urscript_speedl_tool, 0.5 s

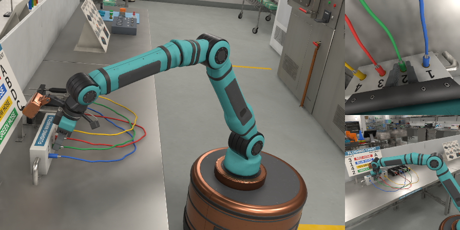R -313 727 1209, -37 93 -3, 8 0 -100, 20. Camera 785, 4 43 90, 99 -10 0

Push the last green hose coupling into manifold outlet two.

speedl(in_tool([0.002, 0.000, -0.031, -0.06, 0.00, 0.03]), a=5)
rq_move(194)
